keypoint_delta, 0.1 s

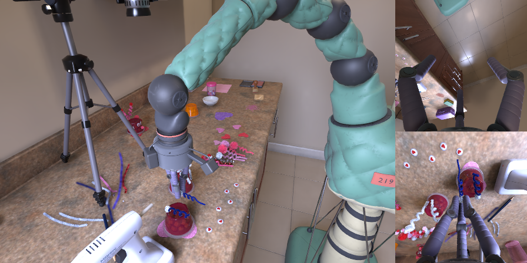R -61 394 422, 0 100 1, -6 1 -100, 10. L 408 191 250, 0 100 0, 93 0 -38, 102. Camera 482, -2 48 87, 100 4 0

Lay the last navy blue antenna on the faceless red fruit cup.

R470504500499500494499499503 L500500501
